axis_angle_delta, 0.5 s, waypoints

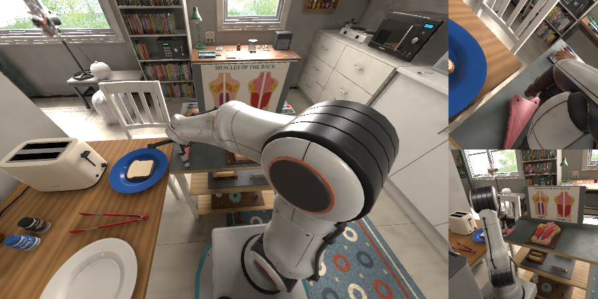R 523 310 813, 0 0 -100, 96 27 0, 91, tips 21 -12 176, 21 138 179, 9 62 105, -14 57 94, -30 55 85. Base. Camera 19 150 1392, 66 -6 -75, -9 -100 0

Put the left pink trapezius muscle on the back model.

position: 0.1 -0.2 -1.3; rotation: -0.26 -0.97 0.00 0.5; gripper: 9.1; thumb: 0.0 0.0 0.0; index: 0.0 0.6 -0.2; middle: -0.1 0.0 0.0; ring: -0.1 0.0 0.0; little: 0.0 0.0 0.0
